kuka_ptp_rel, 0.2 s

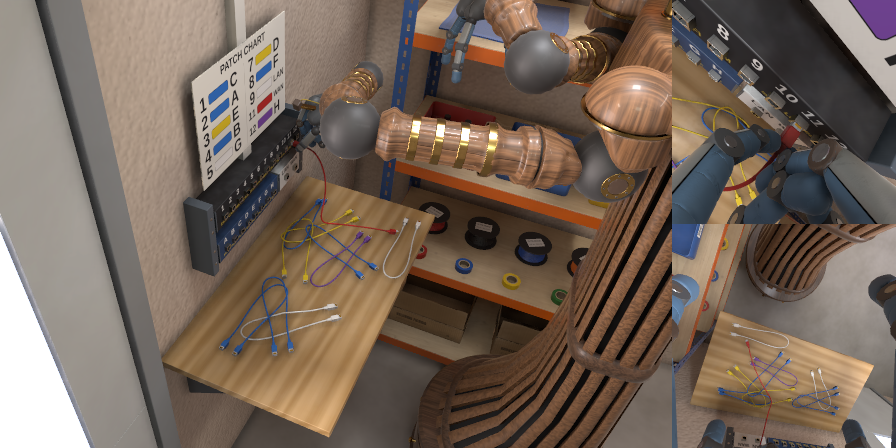R joints -73 103 58 137 -131 -112 -138, 354 -165 592, -19 15 -97, 43 90 5, 195, tips 0 -110 179, 109 0 179, 0 109 179, -109 0 179. L joints 18 94 -106 102 54 -71 -89, 768 -59 320, 57 -3 -82, 82 -5 57, 0, tips 0 -19 148, 13 -4 179, 0 24 110, -9 -4 177. Torso joints 492. Base. Camera 266 1226 1254, 22 -72 -66, -94 -34 5

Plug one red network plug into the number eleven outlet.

R: PTP_REL {A1 0.09, A2 -0.01, A3 0.12, A4 -0.11, A5 0.10, A6 -0.02, A7 0.05}
L: PTP_REL {A1 -0.10, A2 -0.03, A3 0.11, A4 -0.95, A5 0.32, A6 0.40, A7 -0.81}
